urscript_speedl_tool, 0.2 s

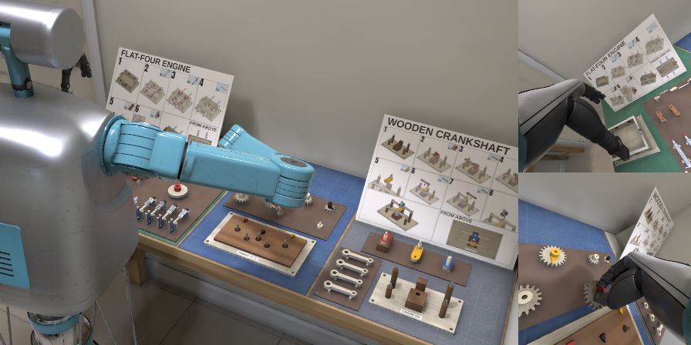R 65 992 1295, 1 100 0, 97 -1 25, 10, tips 15 33 124, 21 57 126, 4 58 126. L -468 751 1460, 0 100 0, -27 0 -96, 96, tips 15 12 123, 21 -106 124, 4 -106 125. Base. Camera 1067, 2 58 82, 100 -3 0

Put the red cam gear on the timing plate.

speedl(in_tool([-0.024, -0.066, -0.001, 0.00, -0.01, -1.30]), a=5) # right
rq_move(255) # right
set_thumb([0.000, 0.000, 0.000]) # right
set_index([0.000, 0.000, 0.000]) # right
set_middle([0.000, 0.000, 0.000]) # right
speedl(in_tool([0.000, 0.000, 0.000, 0.00, 0.00, 0.00]), a=5) # left
rq_move(0) # left
set_thumb([0.000, 0.000, 0.000]) # left
set_index([0.000, 0.000, 0.000]) # left
set_middle([0.000, 0.000, 0.000]) # left
set_base([0.000, 0.000, 0.00])
